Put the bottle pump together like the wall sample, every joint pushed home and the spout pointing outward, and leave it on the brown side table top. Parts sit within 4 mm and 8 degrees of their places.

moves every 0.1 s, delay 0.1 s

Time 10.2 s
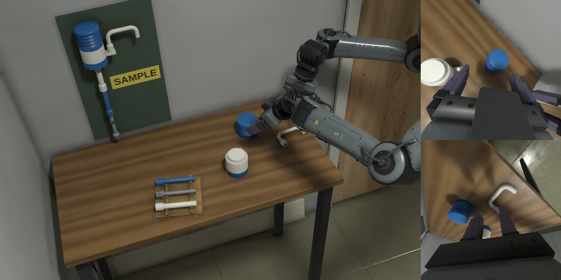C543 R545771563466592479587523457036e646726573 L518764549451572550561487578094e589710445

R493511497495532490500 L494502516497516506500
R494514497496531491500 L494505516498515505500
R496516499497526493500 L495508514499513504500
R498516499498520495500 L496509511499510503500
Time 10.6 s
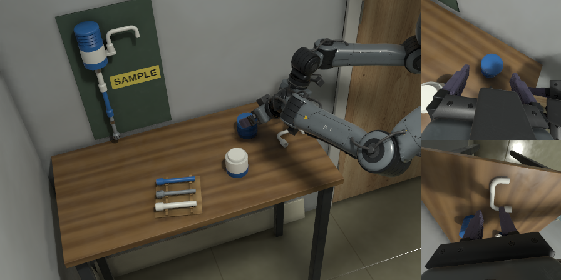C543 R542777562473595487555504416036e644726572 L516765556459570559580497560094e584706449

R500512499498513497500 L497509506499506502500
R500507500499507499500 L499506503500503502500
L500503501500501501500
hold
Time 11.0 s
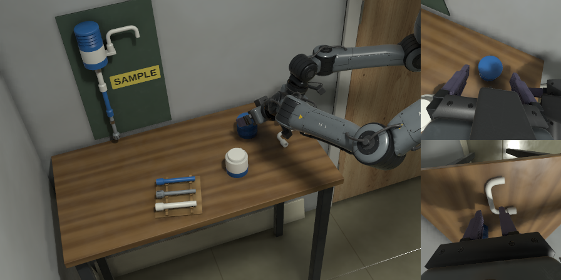C543 R542782561475596489539500408036e644726575 L515769559462569562585500553094e582704453

R500500500
hold
R501502499 L499504501
R500507498 L496514506
R500513498500499500500 L494523511
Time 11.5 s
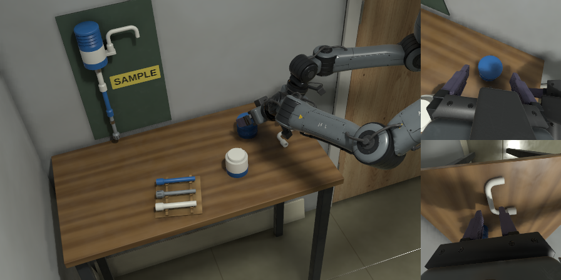C543 R542782561474596489539500408036e644726575 L514769559462569561585500553094e582704454

R500514500 L494525512
R501514500500500500464 L494524510500500500460
R500511499 L495520507500500500460
R500508499 L497514505500500500460
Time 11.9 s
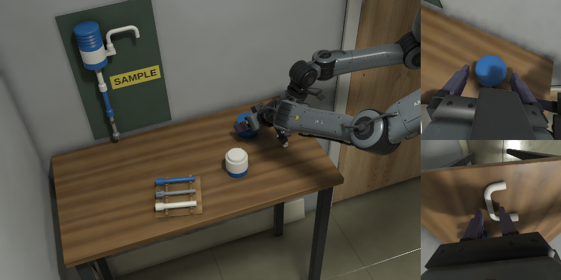C543 R542788561475596489540500408036e643726578 L512780564462569562585500552094e582703466

hold
hold
L500500499499499500460
L500501500500500500460
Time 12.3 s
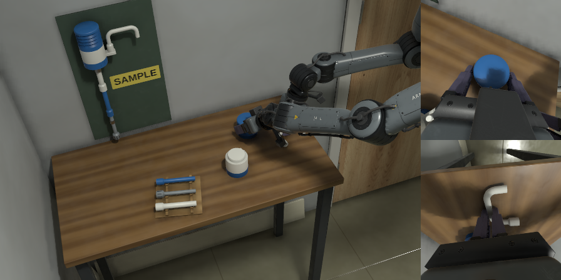C543 R542790560475596489540500408011e643726579 L511783565462569562585500552071e583702471

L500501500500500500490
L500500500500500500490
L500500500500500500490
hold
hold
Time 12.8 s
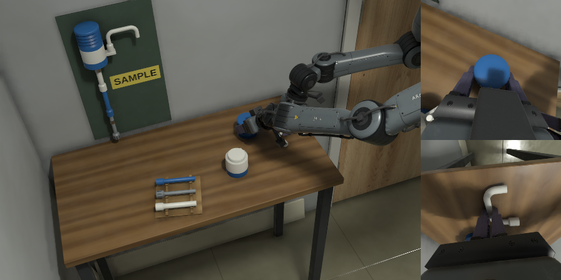C543 R542790560475596489540500408011e643726578 L511783565462569562585500553068e583702471

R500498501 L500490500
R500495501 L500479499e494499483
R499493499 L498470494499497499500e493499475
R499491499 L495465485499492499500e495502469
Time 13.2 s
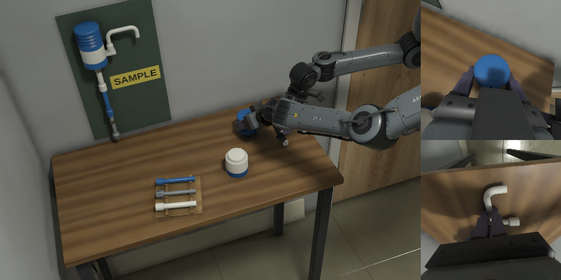C543 R542789561475596489540500408011e643726578 L511777565461569561585500553069e582702467

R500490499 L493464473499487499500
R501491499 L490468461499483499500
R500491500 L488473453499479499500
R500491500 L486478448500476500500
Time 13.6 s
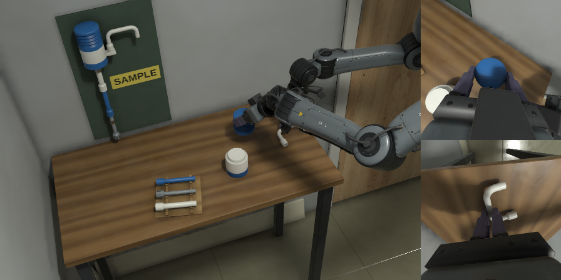C543 R542785561475596489540500408012e644726577 L508762551450571550571500571068e581704452

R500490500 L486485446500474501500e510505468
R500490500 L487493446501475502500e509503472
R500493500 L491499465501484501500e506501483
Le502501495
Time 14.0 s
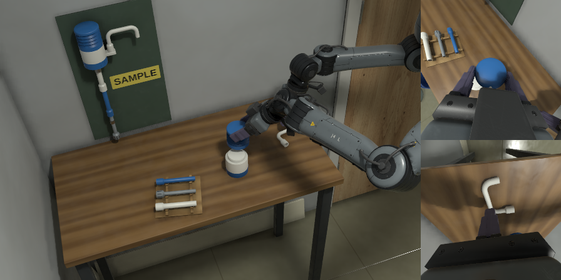C543 R542780561475596489540500408000e644726574 L502757528435570530542500591068e586706438

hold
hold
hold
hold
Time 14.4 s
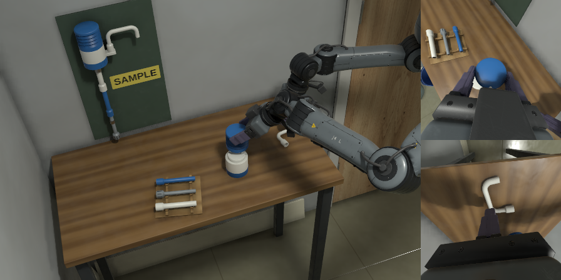C543 R542780561475596489540500408000e644726574 L502757527435570529540500592068e586706436

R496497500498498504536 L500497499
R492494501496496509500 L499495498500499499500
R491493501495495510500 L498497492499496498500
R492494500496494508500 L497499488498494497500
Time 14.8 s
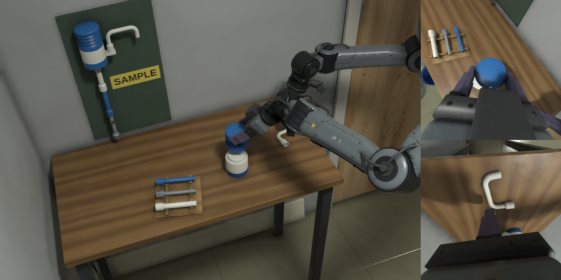C543 R540778561467593484543500410000e645726573 L502756526435571528539499592068e587706436

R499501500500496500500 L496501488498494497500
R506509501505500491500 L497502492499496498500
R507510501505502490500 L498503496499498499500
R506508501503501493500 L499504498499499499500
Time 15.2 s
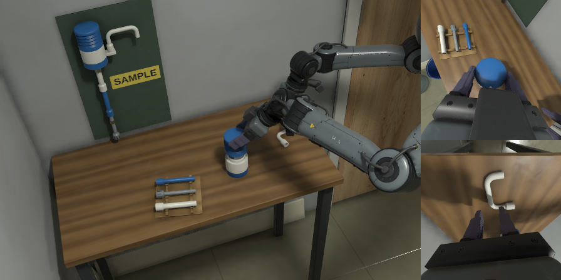C543 R540780561471595485547500412036e644726573 L500756522436574521532500595068e587707437

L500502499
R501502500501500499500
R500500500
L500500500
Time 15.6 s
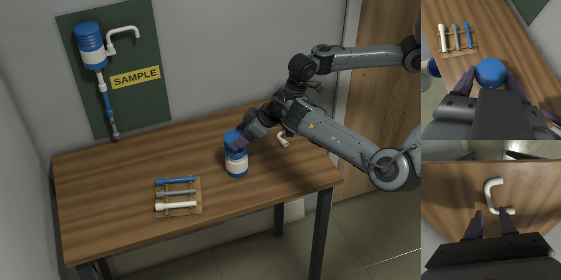C543 R541782561476596487546500411036e642726573 L500757522436574520531501595068e587707437

L500501500
L501506500501500500500
L501511500
L501511500
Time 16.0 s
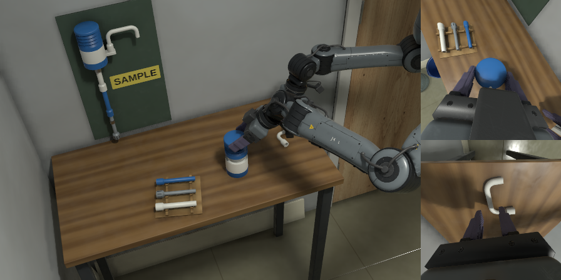C543 R541781561475596487546500411036e642726573 L500759522436574521531500595068e587707437

L500509500
L500509500
L502512499499500499500
L503515498
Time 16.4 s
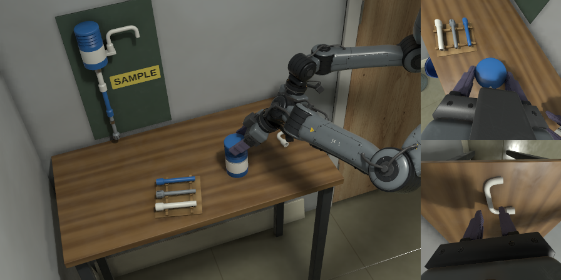C543 R541781561475596487546500411036e643726573 L500762522436574521531500595068e588707437

L504519497498500498500
L505521497498500497500
L506520496
L505520496
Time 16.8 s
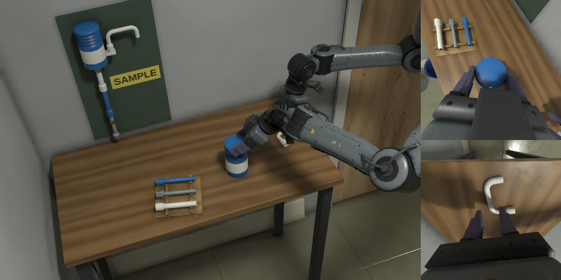C543 R541781561475596487546500411036e643726573 L501763522435573521531500595068e588708437

hold
L503514498
L501509499499500497500
L500504500499500498500
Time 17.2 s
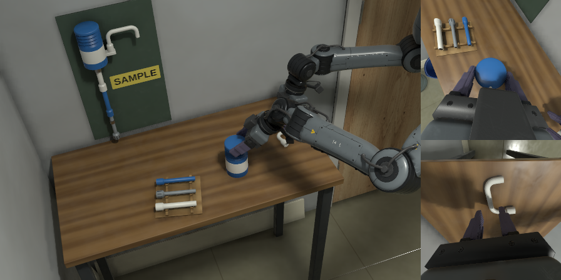C543 R541782561475596487546500411036e642726574 L501763522435573521531500595068e588708437

L500501500500500499500
L500501500
R500500500
hold
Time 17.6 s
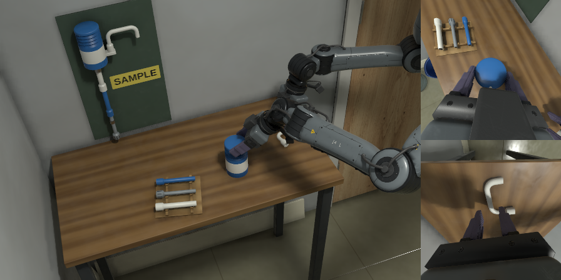C543 R541781561475596487546500411036e642726573 L501763522436573521531500595068e588708437

L500500500
L500501500500500499515e497497500
Le497498500
hold
L500501500500500500500
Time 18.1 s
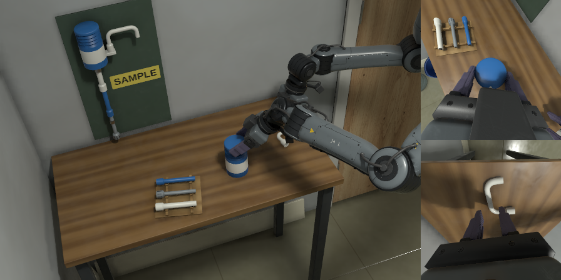C543 R541781561475596487546500411036e642726573 L500763522436574521531499595068e587707437

hold
hold
R500502500
R500510499 L500503501501500504500
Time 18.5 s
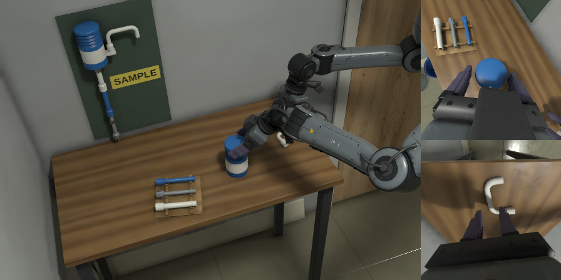C543 R541782561475596487546500411036e642726573 L500763522436574521531499595083e587707437

R499518499500500500464 L500507501502500507460
R500520499 L500510499501500505460
R500516499 L500510499500500502460
R500509500 L500506500
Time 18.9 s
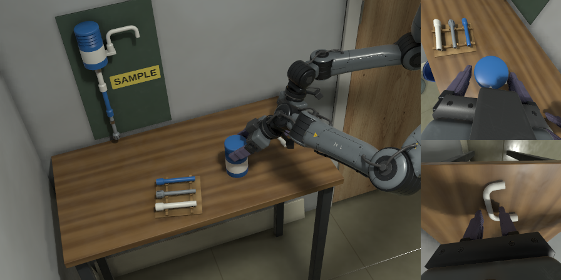C543 R541789561476596487546500411029e642726577 L500766522431569522531500595076e587707436

R500503500 L500503500500500500460
L500503500500500500490
L501503500500500500490
L501503500500500500490
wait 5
R494496496500498502500 L501499497500499500500
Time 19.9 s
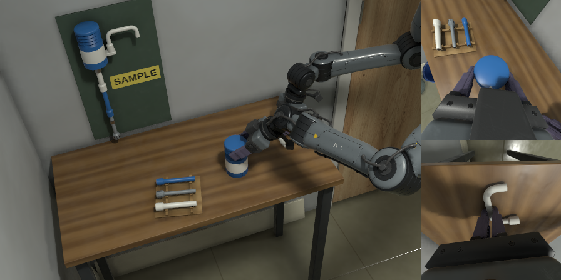C543 R541790561475596487546500411011e642726578 L500767522431569522531500595068e587707437

R485488491500494506500 L501496493500497500500
R472475487501489512500 L500494489500496500500
R463465487502485518500 L500494488500495500500
R463463489503482523500 L500496489500495500500
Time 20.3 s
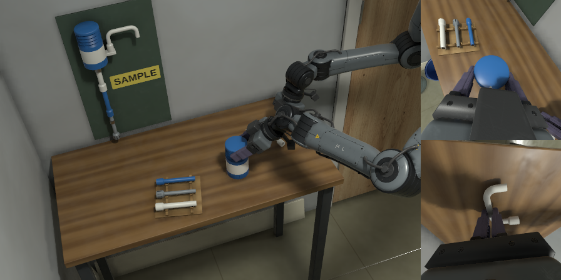C543 R535784557468593485554505416011e639726579 L501766519430569520527500596068e588707435

R467467490505480526500 L501498490501495500500
R472473490508481527500 L501500491500496500500
R475477489510483528500 L500500492500497500500
R478481489512484529500e504494524 L500499493500497500500
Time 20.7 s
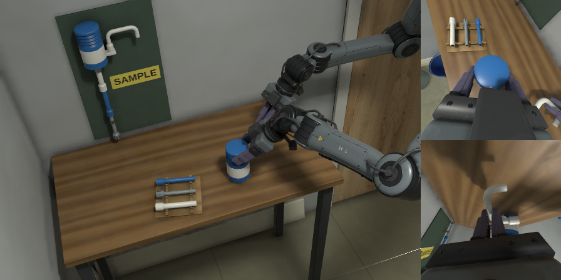C543 R520770552441578479568534435011e637724592 L501765514429569515520500598068e589708433

R481485489513486530500 L501500493500497500500
R483488488514489530500 L501501493500497500500
R484490487515491530500 L500502492500497500500
R485493485517493530500 L500503492500497500500
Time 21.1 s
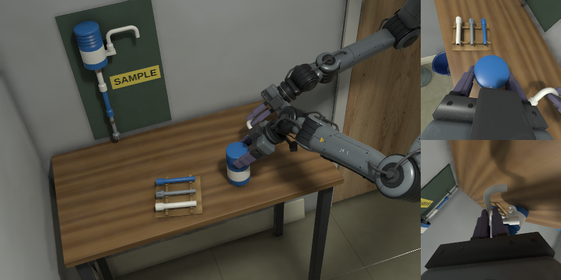C543 R511763547417551476556572459011e637722599 L501765511429569512516500599068e590708431

R486495482517496530500 L501504492500497500500
R488500478517498529500 L501505493500497500500
R490504475516499526500 L500505495
R492507474513501521500 L500503498500499501500
